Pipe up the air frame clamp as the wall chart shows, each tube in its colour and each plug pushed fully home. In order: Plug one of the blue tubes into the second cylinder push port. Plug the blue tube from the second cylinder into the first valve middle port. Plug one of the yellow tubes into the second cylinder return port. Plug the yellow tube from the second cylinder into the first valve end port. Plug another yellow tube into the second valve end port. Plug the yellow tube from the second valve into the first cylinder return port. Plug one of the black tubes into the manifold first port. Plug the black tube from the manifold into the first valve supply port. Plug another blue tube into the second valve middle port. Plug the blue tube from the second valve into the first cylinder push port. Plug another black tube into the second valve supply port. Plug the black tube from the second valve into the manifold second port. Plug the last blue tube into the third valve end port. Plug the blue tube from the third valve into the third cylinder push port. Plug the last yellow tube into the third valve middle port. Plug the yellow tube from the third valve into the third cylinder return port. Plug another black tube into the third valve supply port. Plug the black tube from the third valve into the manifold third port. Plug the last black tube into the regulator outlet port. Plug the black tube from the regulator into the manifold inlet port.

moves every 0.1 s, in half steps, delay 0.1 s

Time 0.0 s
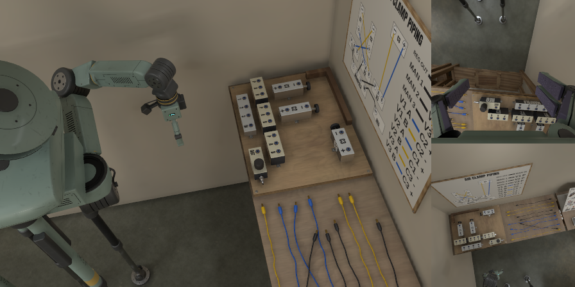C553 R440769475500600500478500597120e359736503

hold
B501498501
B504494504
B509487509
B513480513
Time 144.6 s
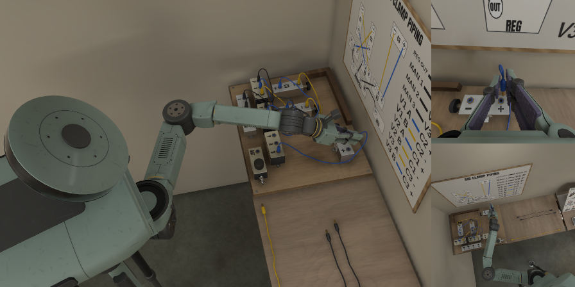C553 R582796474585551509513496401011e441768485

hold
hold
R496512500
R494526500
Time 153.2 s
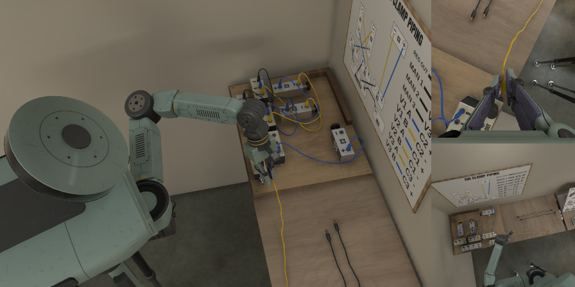C553 R510793443519594473419499441011e414753484

R525460588469438464500
R525470594473436460500
R526484600479438457500
R528496608483436455500
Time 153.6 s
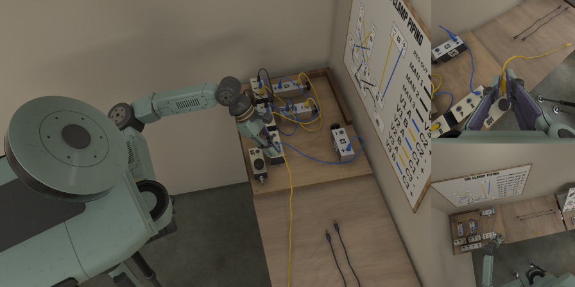C553 R515783461553579469452498412011e397764481

R527522598489444459500
R522548585493452464500
R516562557496468476500
R510558531499484488500
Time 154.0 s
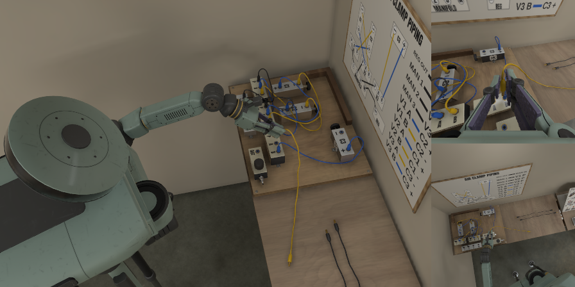C553 R521787481582556489489497401011e385778476

R505544514
hold
hold
hold
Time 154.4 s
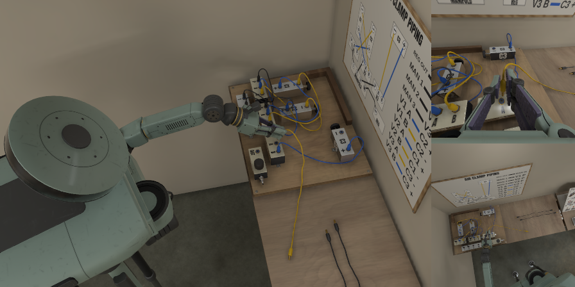C553 R522796486585552495496497400011e383785475

R498516500
R494530502
R494534502
R498528500
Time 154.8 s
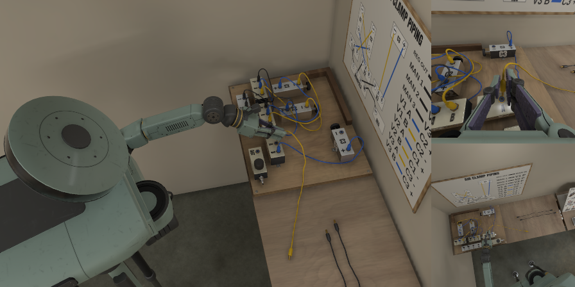C553 R521799486585552495496496400011e382788474

R500524498
R498518500
R494510500
R488508501
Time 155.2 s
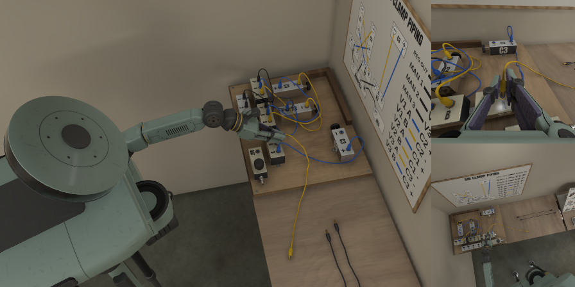C553 R521802486586551495496497400011e382789473

R482508499
R480510499
R486518499
R494526500
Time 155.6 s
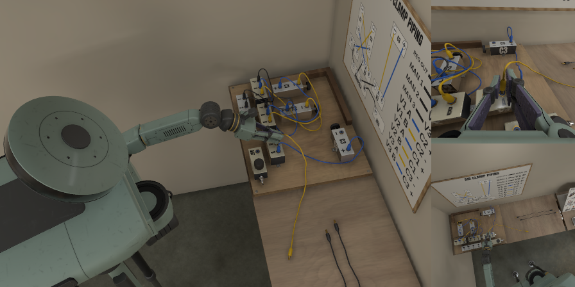C553 R519802486586550495496497400011e379790471

R498526500498500500500
R500528500498500498500
R502530500498500500500
R504530500
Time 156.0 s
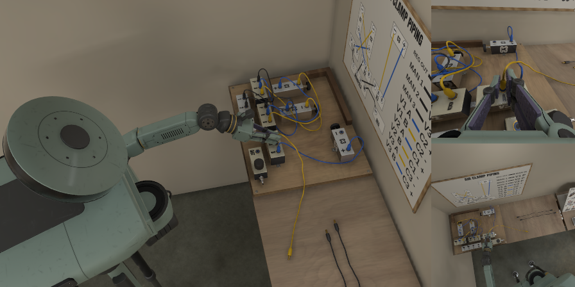C553 R517803486588548495496497400011e378793470

R504526500
hold
hold
R504508500
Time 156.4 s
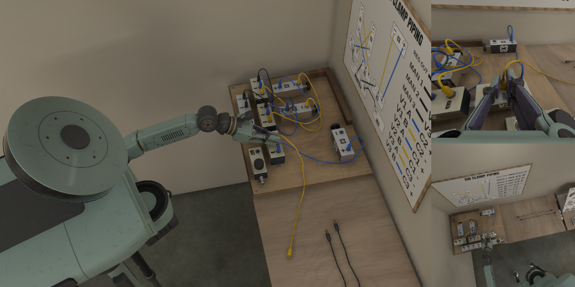C553 R517805486588547495496497400011e377795469

R504498498
R504496498
hold
hold
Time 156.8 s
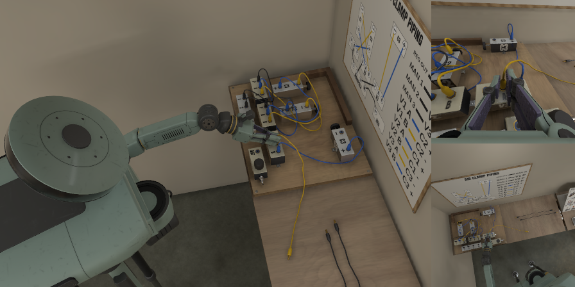C553 R517805486587549495496497400011e378793470

R500500500500500500500
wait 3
R500500500500500500519
hold
R500500500
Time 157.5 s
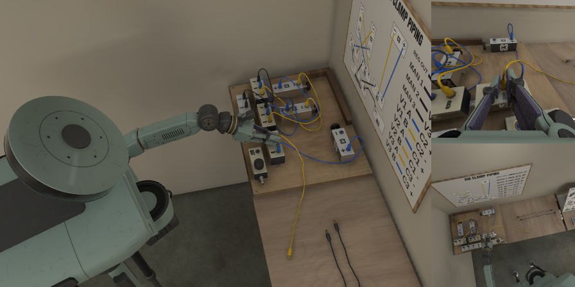C553 R517805486587549495496497400012e378793470

hold
hold
hold
R492494501
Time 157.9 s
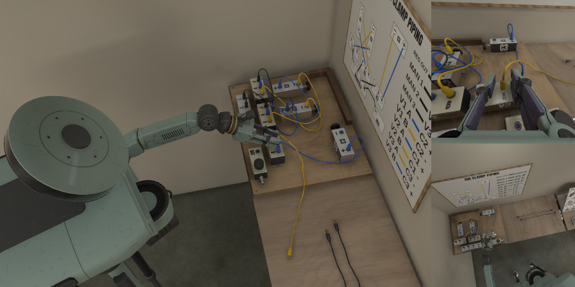C553 R517805486587549495496497400030e378793470

R472480500500502498500
R459458489500498502500
R465434460501490508500
R481424429499480518500
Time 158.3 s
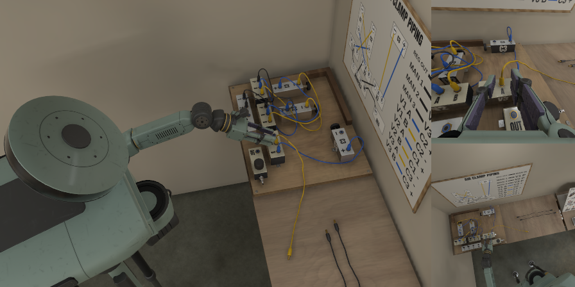C553 R512799485587550497498497400030e374792467

R501444406498472526500e507354520
R516466387496466532500e553350536
R523488376493458537500e612364552
R524496370489448541500e666352554
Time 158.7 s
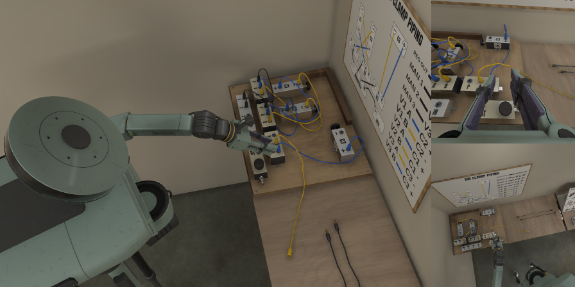C553 R512789464574566513519497402030e376764471

R525502372483444543500e703340529
R525502372479442544500e718352498
R523504372475442542500e724418491
R521506376471442538500e718498494
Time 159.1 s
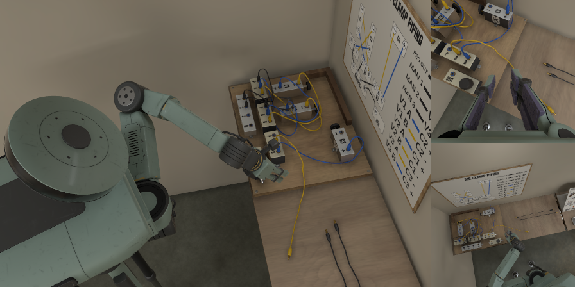C553 R517789437542586527557498418030e414733477

R519516378464444535500e702558497
R517532376462444533500e673564483
R515552383464448529500e630548474
R514568395466454523500
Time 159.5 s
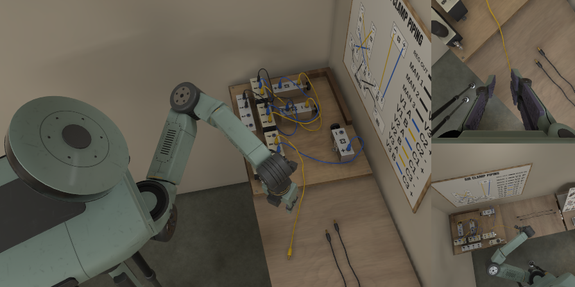C553 R521793412511598515585499447030e456738475

R510582413469462514500
R507584437477470508500
R505572458484482505500
R504552474492492501500
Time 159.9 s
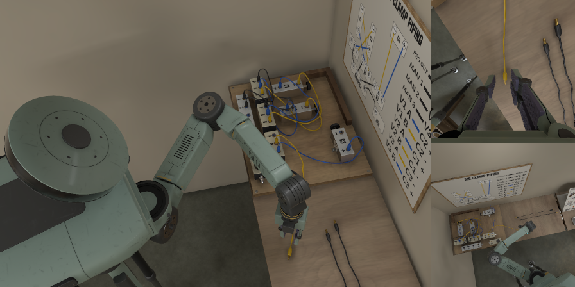C553 R522810396498600498595501470030e471747471

R503530488496498498500
R500512496
hold
hold
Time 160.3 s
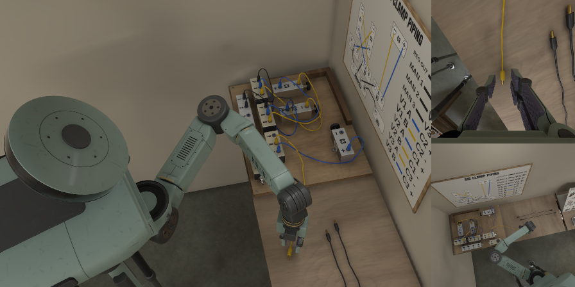C553 R523815393498600495596500472030e473751471

R500522504500498500489
R501544508498496500500
R499552508
R500542504
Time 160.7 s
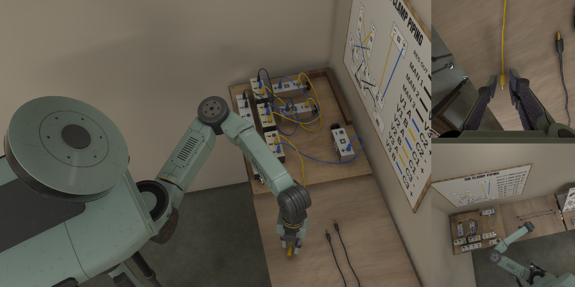C553 R523821394498600495596500473020e473753471

R500522500e502516502
Re502508500
hold
hold
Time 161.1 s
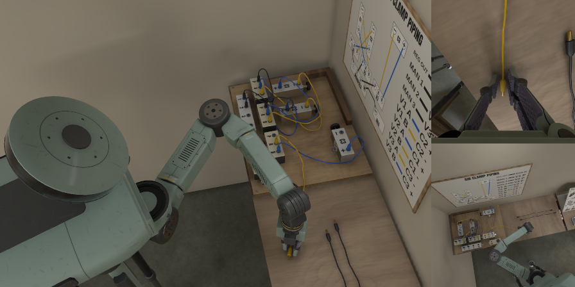C553 R523825394498600494596500473019e473756472

hold
R500500500500500500481
hold
hold
hold
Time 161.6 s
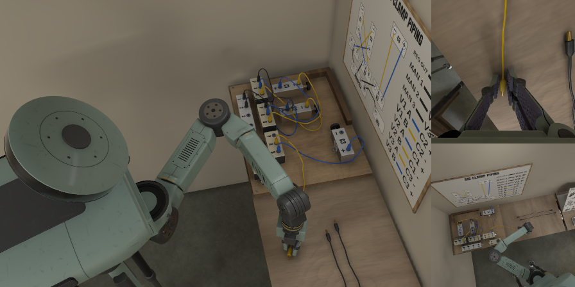C553 R523825394498600494596500473012e473756472

hold
hold
R500496502
R502472504
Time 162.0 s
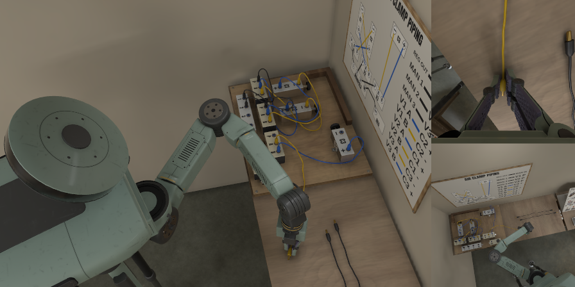C553 R523825394498600494596500473011e473756472

R507440510504502498500
R516406527510510495500
R527388546518520495500e487440489
R539382565523528492500e485440487
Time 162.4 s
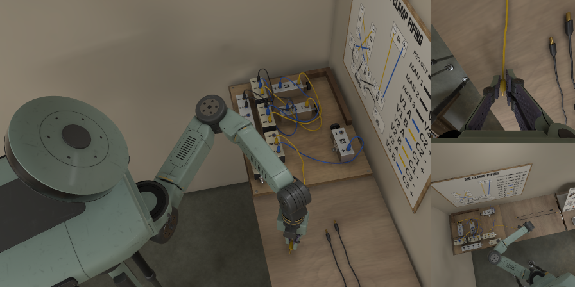C553 R524814397500600497596499471011e471750472

R548390575527532488500
R557408592531536484500
R562432604533538482500
R567454615534542475500
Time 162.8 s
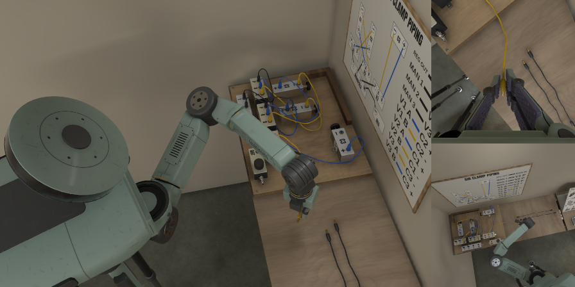C553 R534791412510599514587498450011e467738470

R569474619532544472500
R569486623530544468500
R571492625528544466500
R570492627525544464500
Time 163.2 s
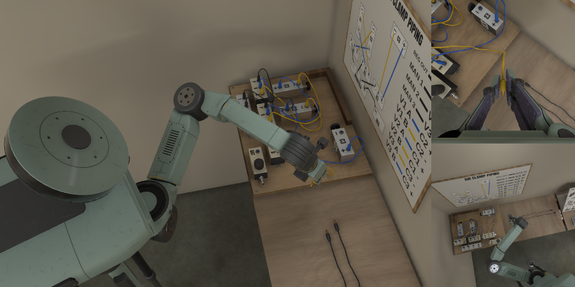C553 R549784439537588529565498424011e453740477

R567494625523544462500
R567494625519542462500
R567496625515540463500
R568502627511536465500
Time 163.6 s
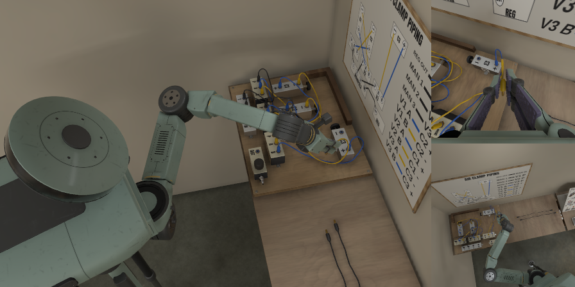C553 R562782461562573526542497409011e442750482

R565514624510532467500
R556540606506526473500
R547564587504520478500
R530570552503512486500
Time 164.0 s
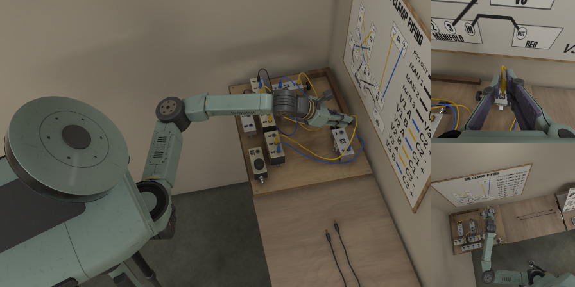C553 R575785486581557514519497402011e437767486

R516560527
R507536508
R502514502
hold
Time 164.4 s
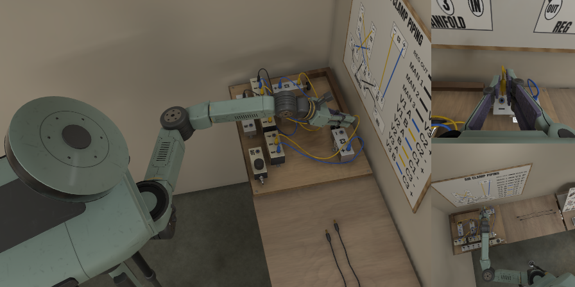C553 R579796493585552510514497401011e438777486

hold
R496516498
R494530498
R496534500
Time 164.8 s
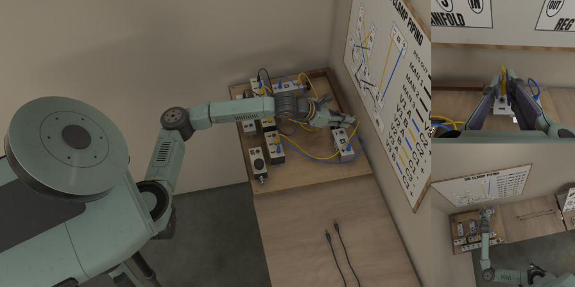C553 R579799493585552510514497401011e437779486

R500528500
R500524500
R498518500
R494510498
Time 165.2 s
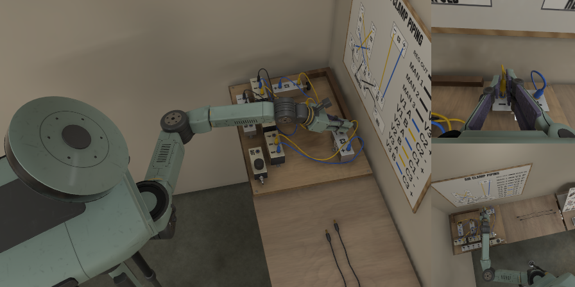C553 R579803494585551510514497401011e436782486

R490510497
R484510497
R482512497
R486520499
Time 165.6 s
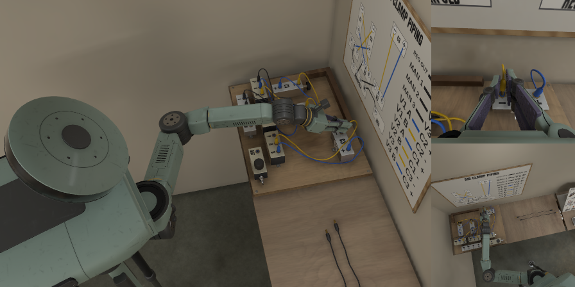C553 R577803493586550510513497401011e434782486

R494526498
R498530500498500500500
R500528500500500496500
R500532500
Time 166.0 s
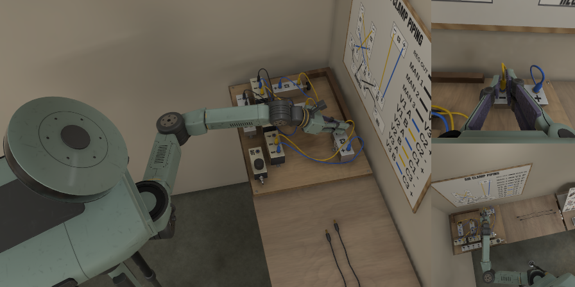C553 R575804493587549510513497401011e433784486

R502532500
R504530500
hold
hold
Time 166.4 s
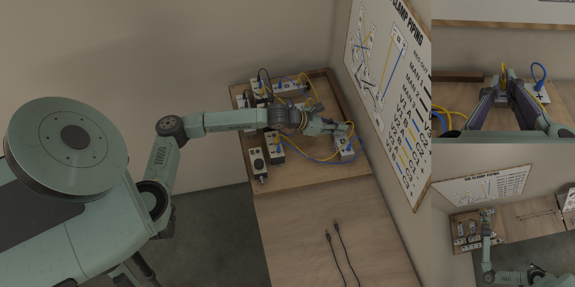C553 R575806493588546511513497401011e432787485

R504510498
R504498498e504482502
R504496498
hold
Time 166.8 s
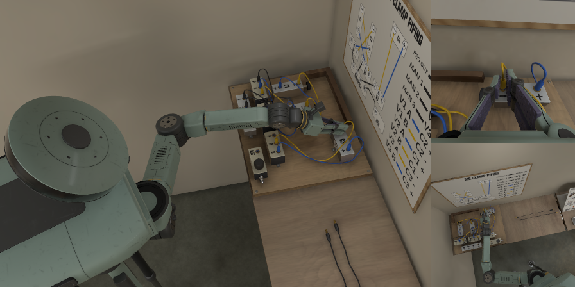C553 R575806493587548511514497401011e432785486

hold
hold
R500500500500500500500
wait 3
R500500500500500500519
hold
hold
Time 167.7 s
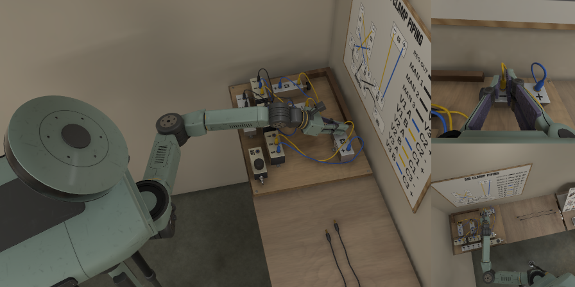C553 R575806493587549511514497401011e432784486

hold
hold
hold
hold
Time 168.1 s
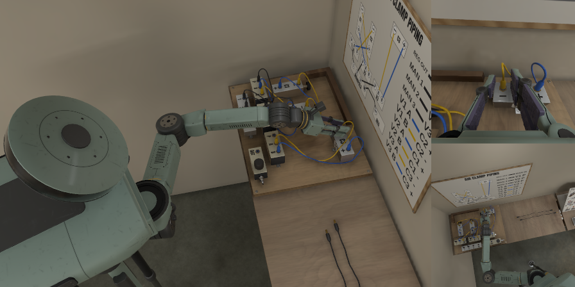C553 R575806493587549511514497401030e432784486

R484488497
R463470491498502500500
R454442473498510506500
R458420449499522514500
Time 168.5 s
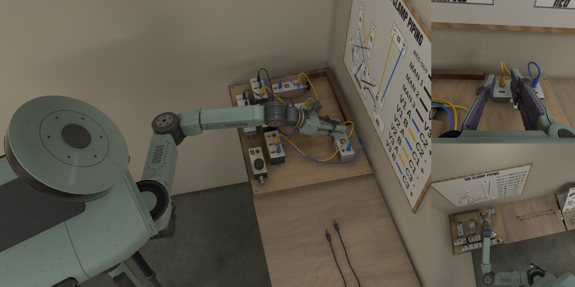C553 R570802492587549510513497401030e429783486

R474428418500538526500
R488452393503552536500
R499474378507562542500
R499490380511564543500
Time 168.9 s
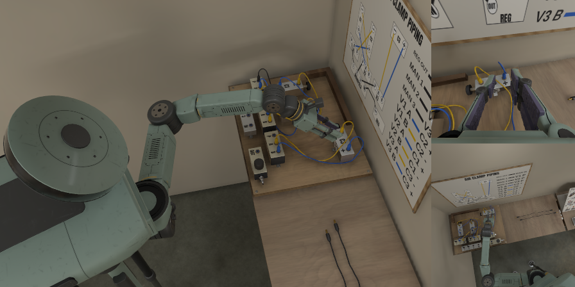C553 R565789471571568484479499402030e433766486

R497498382515566543500
R498502388519564541500
R498504386523564538500
R496506388529564534500
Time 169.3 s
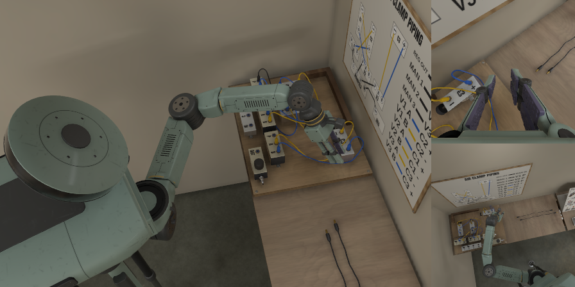C553 R565789451542586470443499418030e449759483

R494512386532564530500
R493524384536564527500
R492544388538560523500
R492562390539560517500
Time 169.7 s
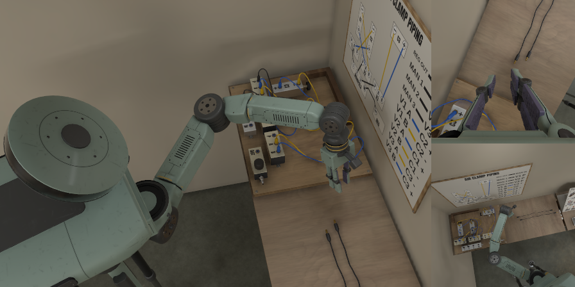C553 R563794424508598484410500456030e476748468

R491576404535552511500
R493582428529540508500
R493574454518526505500
R496556472508512501500
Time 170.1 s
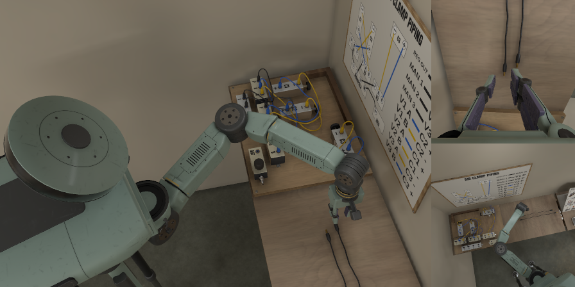C553 R562809409499600503401500484030e487749460

R499532486
hold
R500502500
hold
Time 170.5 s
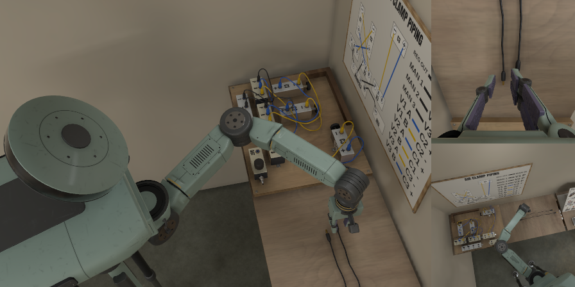C553 R561815407499600505401500486030e490751458

hold
hold
R500524498500500500489
R500546496
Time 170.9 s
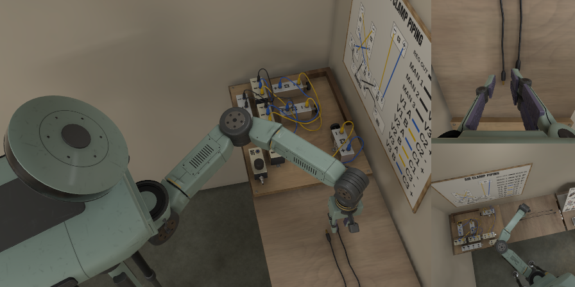C553 R561815407499600505401500486030e489751458

R500554496
R500540498
R498522500
R500508500
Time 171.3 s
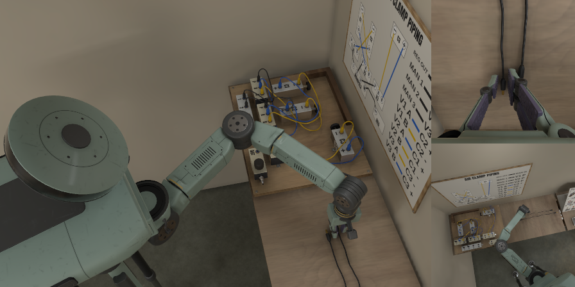C553 R561825406499600505401500486019e490756458

R500500500
hold
R500498500500500500481
R500500500
hold
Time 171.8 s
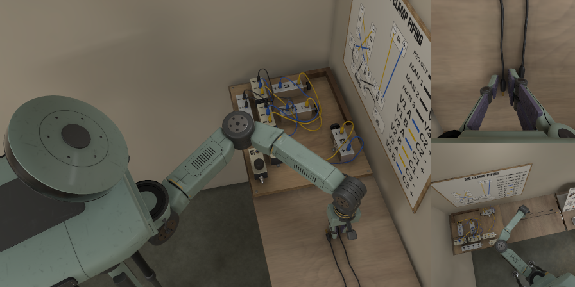C553 R561825406499600505401500486018e490756458

hold
hold
hold
R500496500
